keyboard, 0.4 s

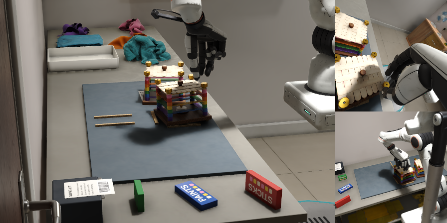R 107 526 1741, 3 100 -2, 49 0 87, 32, tips 22 40 177, 33 93 179, 9 93 178, -14 57 94, -30 56 85. Base. Camera 711, 0 36 93, 100 0 0

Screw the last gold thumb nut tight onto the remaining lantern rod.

> a14 f1 w9 k1 q30 x1
